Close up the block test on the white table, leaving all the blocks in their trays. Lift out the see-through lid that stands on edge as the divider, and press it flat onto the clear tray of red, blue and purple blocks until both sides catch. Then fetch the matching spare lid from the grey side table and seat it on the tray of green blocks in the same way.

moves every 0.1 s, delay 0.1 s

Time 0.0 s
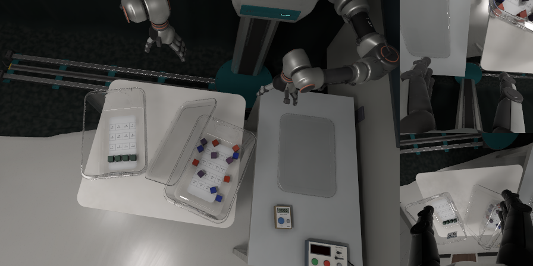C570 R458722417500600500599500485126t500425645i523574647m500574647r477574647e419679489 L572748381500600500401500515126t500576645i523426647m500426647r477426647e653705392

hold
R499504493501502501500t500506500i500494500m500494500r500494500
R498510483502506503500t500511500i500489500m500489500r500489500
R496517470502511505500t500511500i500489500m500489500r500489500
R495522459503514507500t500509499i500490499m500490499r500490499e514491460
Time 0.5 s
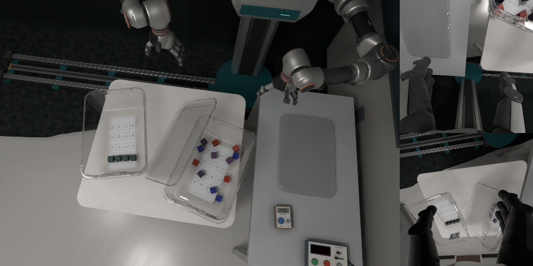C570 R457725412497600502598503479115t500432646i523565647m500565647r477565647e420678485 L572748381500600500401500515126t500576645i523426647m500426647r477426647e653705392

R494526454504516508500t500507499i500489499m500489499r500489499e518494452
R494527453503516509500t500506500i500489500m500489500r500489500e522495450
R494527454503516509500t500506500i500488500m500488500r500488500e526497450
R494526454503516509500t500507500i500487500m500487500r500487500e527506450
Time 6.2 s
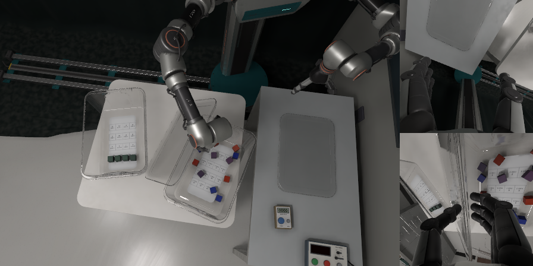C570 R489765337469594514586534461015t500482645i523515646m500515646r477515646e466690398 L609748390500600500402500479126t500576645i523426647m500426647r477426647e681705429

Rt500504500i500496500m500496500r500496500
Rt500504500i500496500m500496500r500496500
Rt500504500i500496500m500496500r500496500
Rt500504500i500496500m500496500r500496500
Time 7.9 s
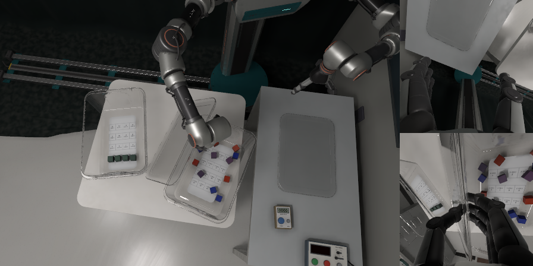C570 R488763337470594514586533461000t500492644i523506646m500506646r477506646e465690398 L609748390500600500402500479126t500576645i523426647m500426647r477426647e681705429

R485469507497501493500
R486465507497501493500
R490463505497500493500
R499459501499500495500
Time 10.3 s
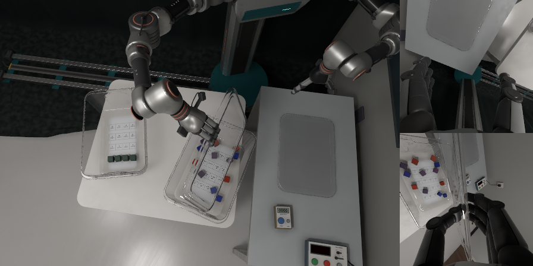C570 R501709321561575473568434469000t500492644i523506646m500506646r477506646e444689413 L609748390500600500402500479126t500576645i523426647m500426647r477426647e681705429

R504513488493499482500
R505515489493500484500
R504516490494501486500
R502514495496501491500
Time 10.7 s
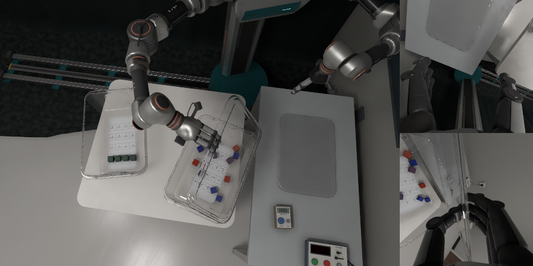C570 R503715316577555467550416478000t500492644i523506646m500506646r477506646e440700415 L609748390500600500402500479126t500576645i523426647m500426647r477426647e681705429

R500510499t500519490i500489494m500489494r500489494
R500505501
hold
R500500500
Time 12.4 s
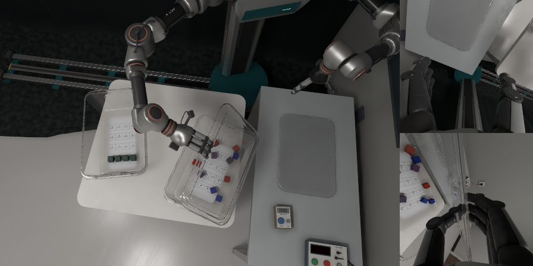C570 R497732317579550465545413479000t500492644i523506646m500506646r477506646e435710420 L609748390500600500402500479126t500576645i523426647m500426647r477426647e681705429

R476518511500500501500t500511495i500493497m500493497r500493497
R472525512t500509496i500494497m500494497r500494497
R474529511500499502500t500507497i500495498m500495498r500495498
R476532511501499503500t500507497i500496498m500496498
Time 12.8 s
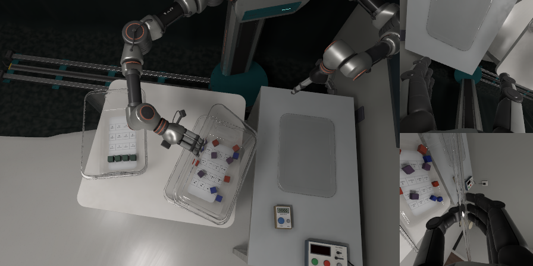C570 R488741322579551465546414480000t500491644i523506646m500506646r477506646e431712424 L609748390500600500402500479126t500576645i523426647m500426647r477426647e681705429

R478533510502500504500t500506497r500496498
R480533509502500504500t500506498r500496499
R482532508502500504500i500496499m500496499r500496499
R487527506m500497499r500497499
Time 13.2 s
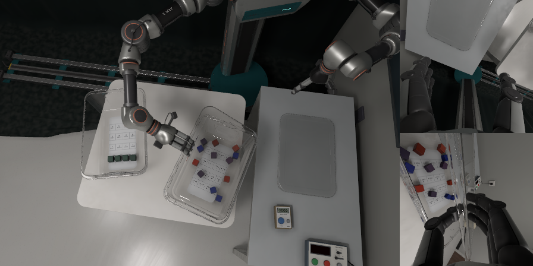C570 R479755326577555466550416478004t500486646i523507646m500507646r477507646e429716428 L609748390500600500402500479126t500576645i523426647m500426647r477426647e681705429

R492519504501500503500i500496499
R496510502
R498503501501500502500
R499500500
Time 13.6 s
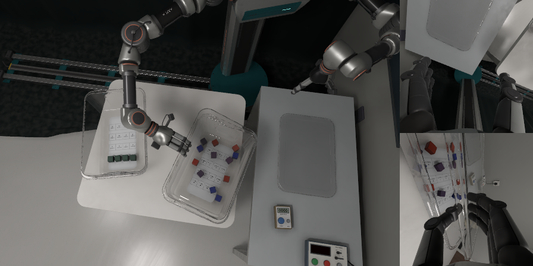C570 R476762327576556467552417478008t500484647i523509647m500509647r477509647e428718430 L609748390500600500402500479126t500576645i523426647m500426647r477426647e681705429

hold
R499501500i500495498
R497505501501500502500
R495509503501501502500
R495511503501501502500
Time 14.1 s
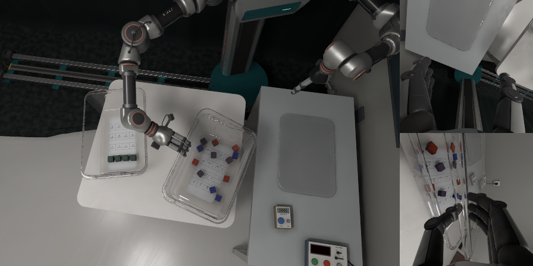C570 R475763327575557467552418477008t500484647i523510647m500510647r477509647e428718430 L609748390500600500402500479126t500576645i523426647m500426647r477426647e681705429

R495512503
R495512502501500502500
R496511502e500498500
R497510501
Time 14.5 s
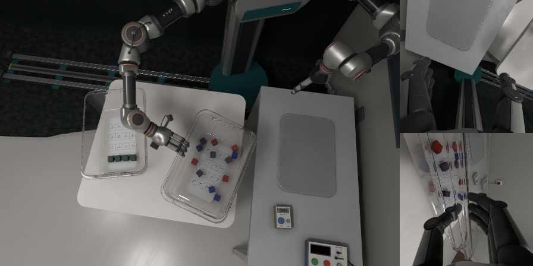C570 R473769329575558467553418476011t500482648i523510647m500510647r477510647e428719430 L609748390500600500402500479126t500576645i523426647m500426647r477426647e681705429

R497509501t500511496i500496499m500496499r500496499
R498507501t500504499i500498500m500499500r500499500
Rt500501500i500501500m500501500r500500499
Rt500500499r500501500
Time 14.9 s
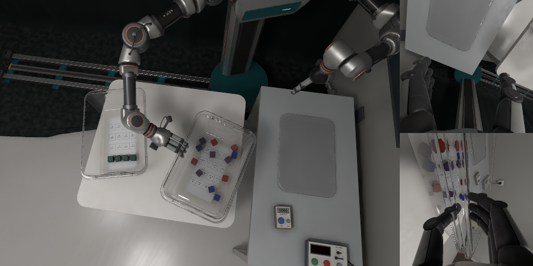C570 R472772329575558467553418476013t500480648i523511648m500511647r477511647e428720430 L609748390500600500402500479126t500576645i523426647m500426647r477426647e681705429

Rt500499499i500502499m500501499r500501499
Rt500499499i500502500m500502500r500502500
Rt500497499i500505500m500506500r500506500
Rt500496498i500508500m500509500r500509500
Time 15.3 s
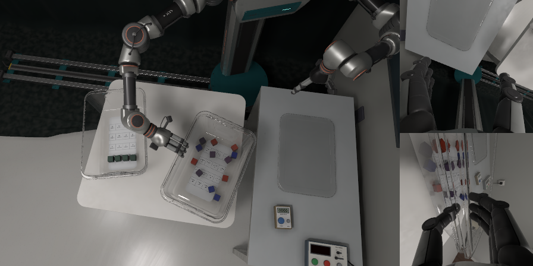C570 R472772329574559467554419476016t500479648i523513647m500513647r477513647e428719430 L609748390500600500402500479126t500576645i523426647m500426647r477426647e681705429

Rt500498497i500506499m500506499r500506499
Rt500499497i500503499
Rt500500498m500500499r500500499
Rt500501498m500499500r500499500
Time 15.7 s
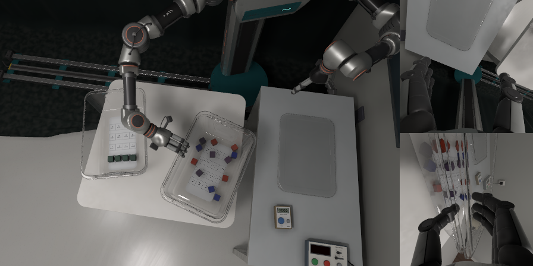C570 R472772329574559467554419476025t500477645i523519646m500520646r477520646e428719430 L609748390500600500402500479126t500576645i523426647m500426647r477426647e681705429

Rt500502499
hold
Rt500502500
R498499501t500503500
R489499506
R478499511499500499500
R473498512t500502500
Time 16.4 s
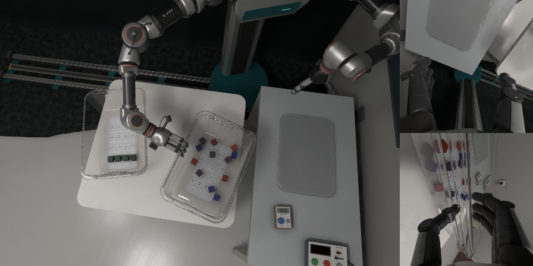C570 R470772330574559467554419476022t500479644i523519646m500519646r477519646e427719431 L609748390500600500402500479126t500576645i523426647m500426647r477426647e681705429

R475495511501500501500t500501501
R487482506503500506500t500500501
R500472500506500512500t500499501
R511473495507500515500
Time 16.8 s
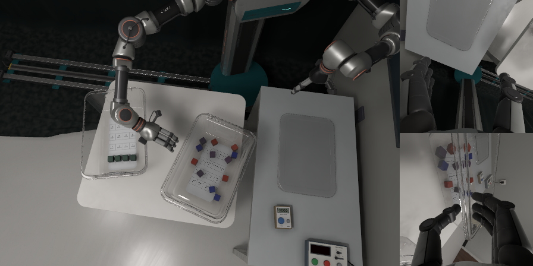C570 R461768334572561468556421475021t500480644i523519646m500519646r477519646e424716435 L609748390500600500402500479126t500576645i523426647m500426647r477426647e681705429

R518481492507500516500
R524491489507500516500
R529498486507500515500
R533500485507500515500
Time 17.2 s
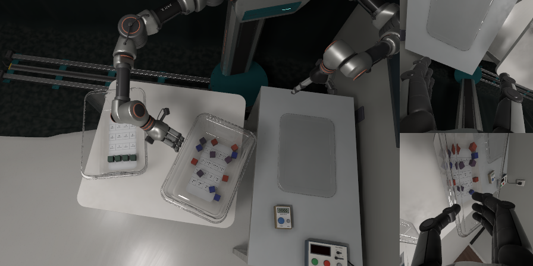C570 R468760331555579475572439467021t500480645i523519646m500519646r477519646e428710429 L609748390500600500402500479126t500576645i523426647m500426647r477426647e681705429

R534500485507500516500
R533501486507500516500
R533501486507500515500
R533501486506500515500
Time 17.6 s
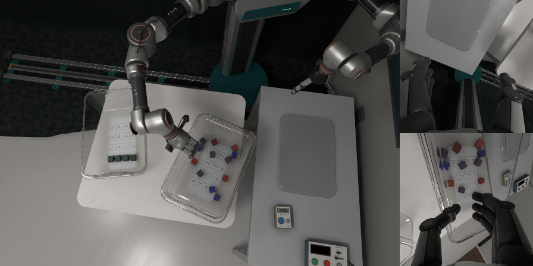C570 R481761325535592484584461462021t500480645i523519646m500519646r477519646e439706415 L609748390500600500402500479126t500576645i523426647m500426647r477426647e681705429

R533502486506500515500e543485469
R532504486506499514500
R530505487505499512500
R525508489504500509500
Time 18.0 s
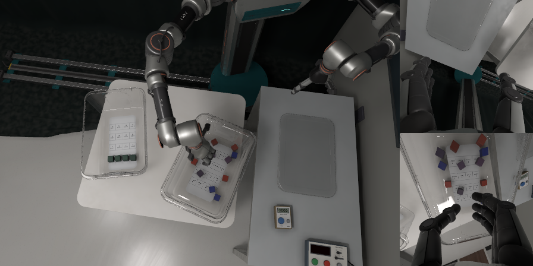C570 R495762319515599493590484460021t500480645i523519646m500519646r477519646e458700401 L609748390500600500402500479126t500576645i523426647m500426647r477426647e681705429

R519509492502500506500
R511506496501500504500
hold
hold
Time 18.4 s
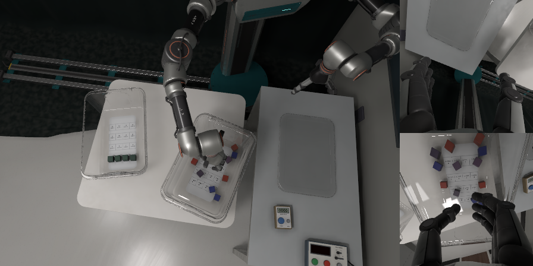C570 R503765315505600498591495459021t500480645i523519646m500519646r477519646e472701394 L609748390500600500402500479126t500576645i523426647m500426647r477426647e681705429

hold
R499508500
R497517500
R496521501
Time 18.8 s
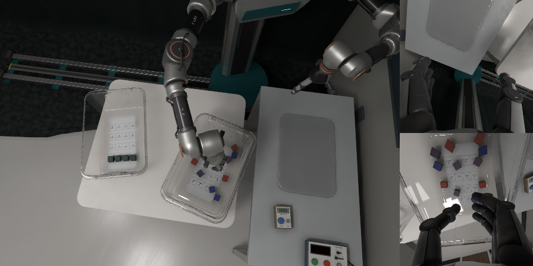C570 R503766315504600498591495459021t500480645i523519646m500519646r477519646e472701394 L609748390500600500402500479126t500576645i523426647m500426647r477426647e681705429

R497521501
R498518501
R499514501
R500513500
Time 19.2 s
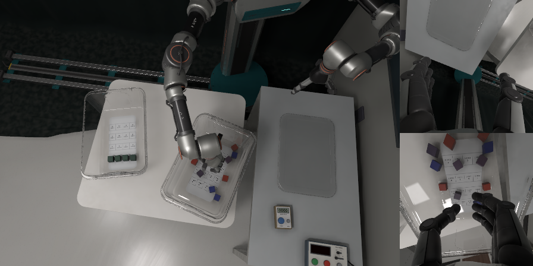C570 R502775316504600498591495459021t500480645i523519646m500519646r477519646e471706394 L609748390500600500402500479126t500576645i523426647m500426647r477426647e681705429

R501517500
R501520499
R501523499t500497502
R501523499t500498502
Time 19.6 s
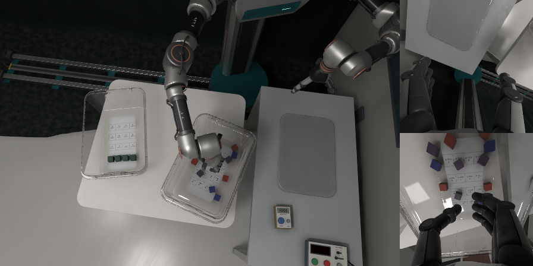C570 R502776316504600497591496459019t500482643i523519646m500519646r477519646e472706394 L609748391500600500402500479126t500576645i523426647m500426647r477426647e681705429

Rt500502501i500498500m500498500r500498500
Rt500505499i500496499m500496499r500496499
Rt500508499i500495499m500495499r500495499
Rt500507499
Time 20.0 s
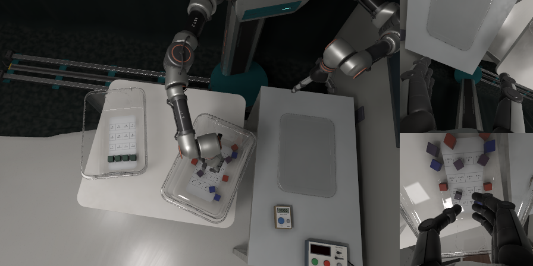C570 R502776316504600497591496459018t500482642i523519646m500518646r477518646e472707394 L609748391500600499402500479126t500576645i523426647m500426647r477426647e681706429

hold
R498519500t500500501i500500501m500500501r500500501 L499501496
R498512500t500485508i500513506m500511504r500512504 L503502495500498500500
R498501500t500456510i500531507m500534508r500534508 L508503494500495500500
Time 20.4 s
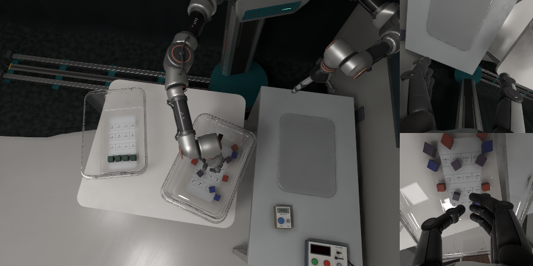C570 R503777316505600496591494459007t500489640i523514644m500513644r477513644e472707394 L609748391500600500402500479126t500576645i523426647m500426647r477426647e681706429

R499486501t500440506i500551505m500556503r500551505 L514504494501493500500
R501475502500498500500t500441500i500542500m500544500r500541500 L518504494501492500500
R509473506500493500500t500460493i500528496m500530495r500528495 L519504495500491500500
R518480512500487500500t500481494i500517495m500514496r500517495 L519503496500491500500
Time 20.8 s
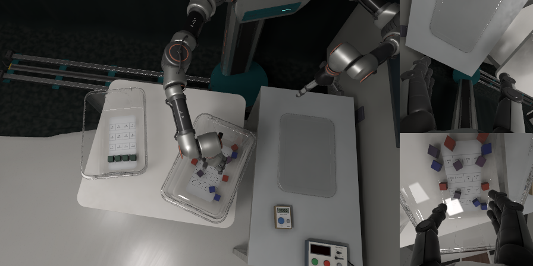C570 R503771316505600497592495460100t500442650i523557651m500560650r477557651e470703395 L615750388500600500405500469126t500576645i523426647m500426647r477426647e685706431

R524489516500483501500i500510497r500511497 L519504495500491500500
R525497516500482501500t500497499 L519505494500491499500
R525500515500482500500t500499500 L519505494500491499500
R525500515500482500500i500501500 L519505495500491500500
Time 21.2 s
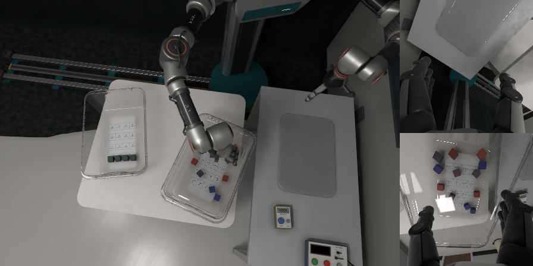C570 R512765322504600498598496483126t500424645i523573647m500573647r477574647e469699395 L623751386500600500410500456126t500576645i523426647m500426647r477426647e689707435

R526499516500482500500t500501500 L519504495500491500500
R526499517501482500500 L519504495500491500500
R525500516501483500500 L519505495500491500500
R525500516500483500500 L519505495500491500500
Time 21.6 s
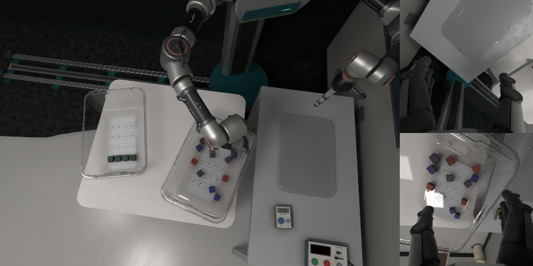C570 R523764329504600499599496511126t500425645i523574646m500574647r477574646e470698395 L632753384500600501417500444126t500576645i523426647m500426647r477426647e693708438

R525500516500482500500e508495497 L519504495500490500500
R525499516500482500500 L519503495499491500500
R526499517500482500500 L519504495499491499500
R525500516500482500500 L519505495500491499500
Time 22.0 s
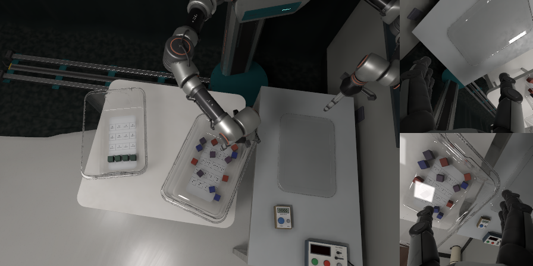C570 R534764336504600500593497537126t500425645i523574647m500574647r477574646e473697394 L640755382499600500426500433126t500576645i523426647m500426647r477426647e697709441

R525500516500482501500 L519504495500491500500
R525500516500482501500 L519504495500491500500
R525499516500482500500 L519504495500491500500
R526499516500482500500 L519504495500491500500
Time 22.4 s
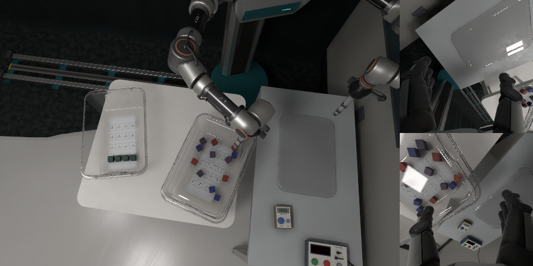C570 R546764343503600500579498561126t500425645i523574647m500574647r477574646e478696393 L649757379500600500436500423126t500576645i523426647m500426647r477426647e700709444

R525500516500483500500 L519504495500491500500
R526500516500482500500 L519504495500491500500
R525500516500482500500 L519504495500490500500
R525499517500482500500 L519504495500491500500
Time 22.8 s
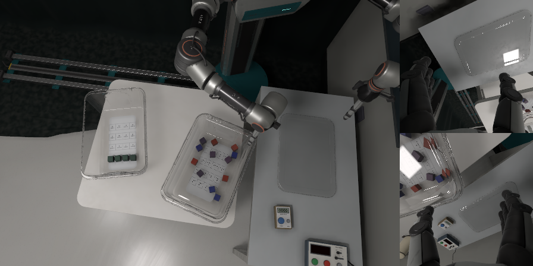C570 R557764350502600500559498581126t500425645i523574647m500574647r477574646e484696391 L657758377499600501447500415126t500576645i523426647m500426647r477426647e702710446

R525499516500482501500 L519504495500491499500
R526499516500482501500 L519504495500491499500
R526500516500483500500 L520505495500491500500
R525500516500483500500 L519504495499491500500
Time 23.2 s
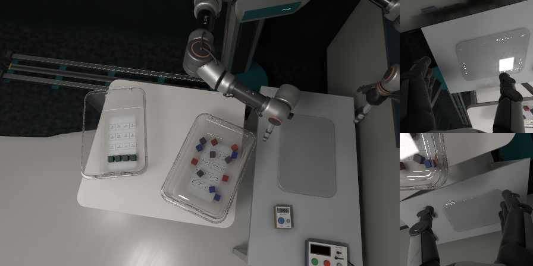C570 R568763358501600501535499594126t500425645i523574647m500574647r477574646e492696389 L665760375500600501460501408126t500576645i523426647m500426647r477426647e703711448

R525500516500482500500 L518504495499491500500
R525500516500482500500 L519504495500491500500
R525499516500482500500e523497499 L519504495500491500500
R525499516500483500500 L518504495500491499500
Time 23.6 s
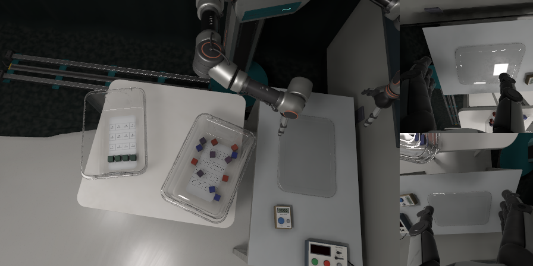C570 R580763365501600501508499600126t500425645i523574647m500574647r477574646e500696389 L674762372499600501473500404126t500576645i523426647m500426647r477426647e704711449

R521499514500486500500 L516503496500492499500
R515500510500489500500 L512502497500494500500
R507500505500494500500
R502500501 L501501500
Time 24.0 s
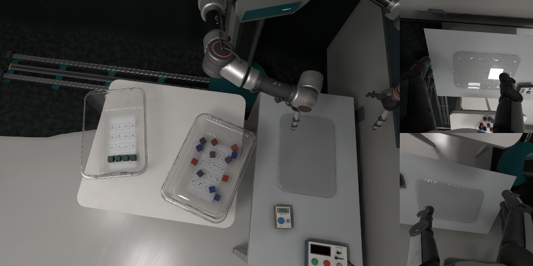C570 R589763371500600501486499599126t500425645i523574647m500574647r477574646e508695389 L681763371499600501485501401126t500576645i523426647m500426647r477426647e705712450

hold
L500500500
B501501499
B504509489
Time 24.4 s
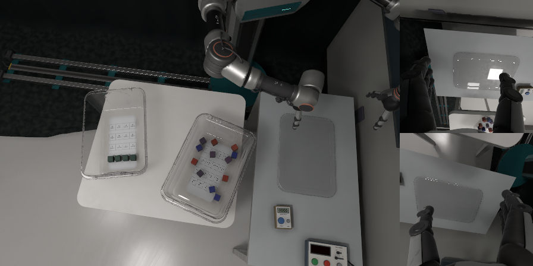C570 R589763371500600501485499599126t500425645i523574647m500574647r477574646e509695389 L681763370499600501485501401126t500576645i523426647m500426647r477426647e705712450

B508523473
B512535458
B513539454
R502501499 B510534461
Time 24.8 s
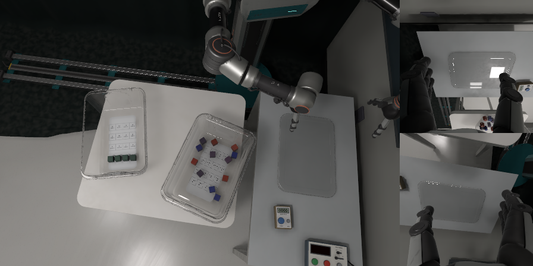C570 R587763368500600501494499600126t500425645i523574647m500574647r477574646e509695392 L679763359499600501476500403126t500576645i523426647m500426647r477426647e709712438

B506521476
hold
hold
hold
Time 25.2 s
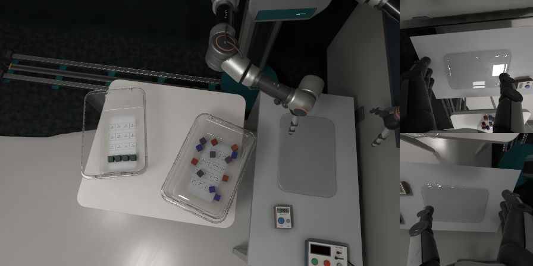C570 R587763366500600501500499600126t500425645i523574647m500574647r477574646e510695396 L678764351499600501470501405126t500576645i523426647m500426647r477426647e713712426

hold
hold
hold
hold
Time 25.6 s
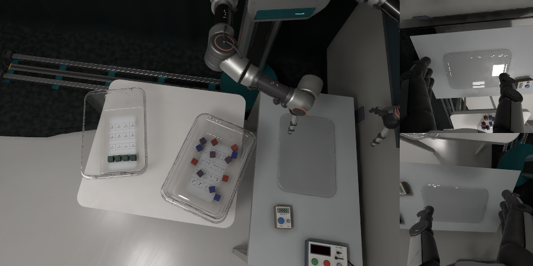C570 R587763366500600501500499600126t500425645i523574647m500574647r477574646e510695396 L678764352499600501470501404126t500576645i523426647m500426647r477426647e713712426

hold
R500511500 L500511501
R501525500 L501525501
R502537500 L501537501
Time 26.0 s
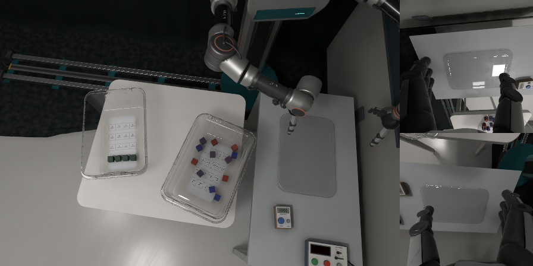C570 R587766366500600501500499600126t500425645i523574647m500574647r477574646e510696395 L677767352500600501470501405126t500576645i523426647m500426647r477426647e713712426

R502545501 L500545501
R502549501 L499548502
R502548501 L500548502
R501548501 L501548502
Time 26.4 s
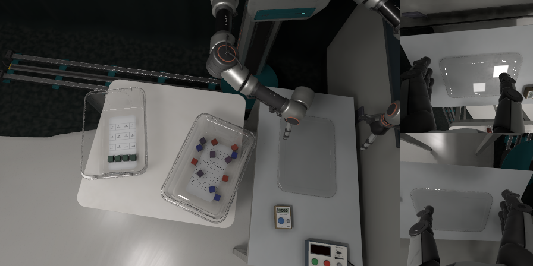C570 R588786366500600501500499600126t500425645i523574647m500574646r477574646e512707395 L678786353500600501470501405126t500576645i523426647m500426647r477426647e712721427

R501548501 L500548502
R502549501499499500500 L500548502499500500500
R501549501 L500548502
R502548502 L500547502499499499500
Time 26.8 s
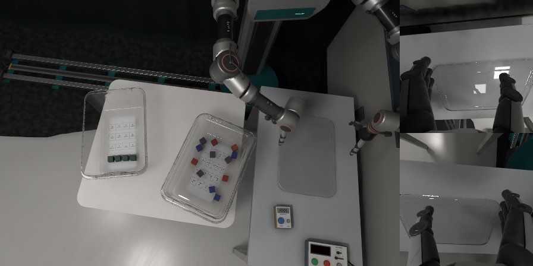C570 R588808367500600501499499600126t500425645i523574647m500574646r477574646e516719395 L678808353500600501470501405126t500576645i523426647m500426647r477426647e710730428

R502547502 L500547502
R501543501 L500543502499500500500
R501538500 L499538502
R502528500 L500527501
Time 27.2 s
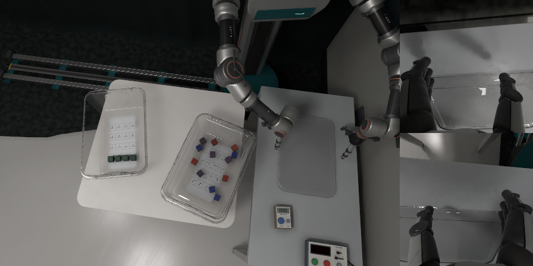C570 R589828367500600501499499600126t500425645i523574647m500574646r477574646e521732398 L678828354500600501471501404126t500576645i523426647m500426647r477426647e704740427

R502518500 L499518501
R500511500 L499511500
R500508501 L499507500
L499504500
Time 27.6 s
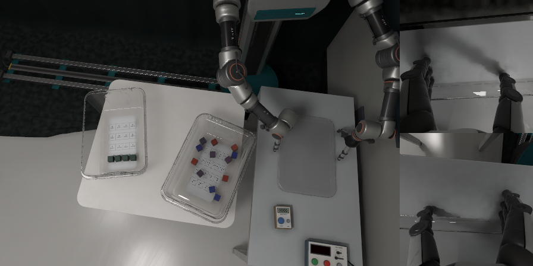C570 R589835367500600500499500600126t500424645i523574647m500574646r477574646e524738400 L677835354500600500471500404126t500576645i523426646m500426646r477426646e701744427

L500503500
hold
hold
R504501499 L496501501
R508500499t500500501 L492500501
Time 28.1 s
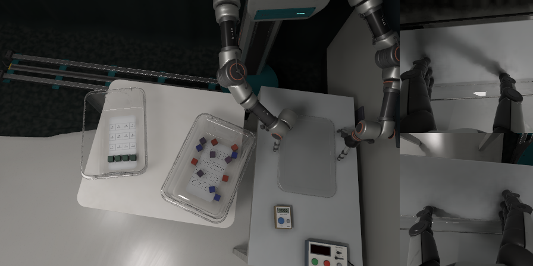C570 R589835367500600500499500600126t500424644i523574646m500574646r477574646e524738400 L677835354500600500471500404126t500576645i523426646m500426646r477426646e701745427

R509501499 L492500501
R507501498t500501501 L493501501
R506501499 L494501501
R506501500m500499501r500499501 L494501501r500501500
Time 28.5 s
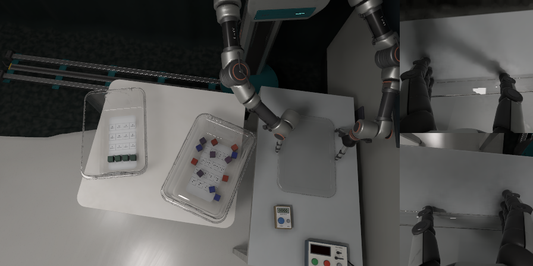C570 R592835367500600500499500600126t500424645i523574646m500574646r477575646e527739400 L674835355500600500471500404126t500576645i523426646m500426646r477426646e700745427

R506501500
Rt500503501i500498501m500498501r500497501 Lt500497501i500502501m500502501r500502501
R505501500500499499500t500509503i500495502m500495502r500494502 Lt500491503i500505502m500505502r500505502
Rt500514505i500492503m500491503r500491503 Lt500485505i500508503m500508503r500508503
Rt500517505i500491503m500490503r500490504 Lt500484505i500508503m500508503r500510504
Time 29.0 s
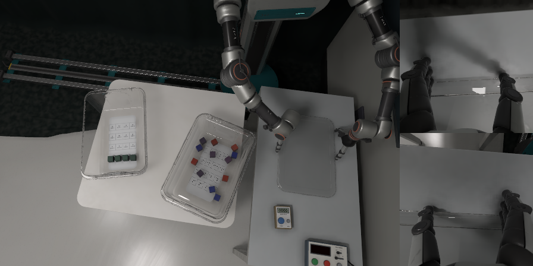C570 R593835367499600500500500600126t500425645i523574647m500574647r477575646e528739400 L674835355501600500472500404126t500575645i523427647m500426647r477425646e700744427

R506502500 L494502500t500487504m500507502r500509503
R508503500r500490503 L492503500i500504501
R509503500
L492503501t500493501m500502500
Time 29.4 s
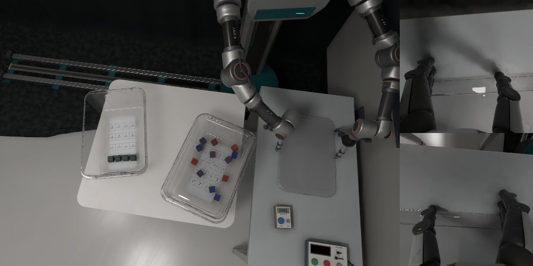C570 R593835366499600500500500600121t500431648i523569648m500569648r477575646e529738400 L674835355501600499472500404117t500567648i523432649m500433649r477426647e700744427

Lt500494501
Rt500508502m500496501r500490503 Lt500495501i500501500m500501500
Ri500497501r500491503 Lt500496501r500508502
R508503501500499496500t500507502 L492503500501501503500t500498500i500499499m500499500r500507502
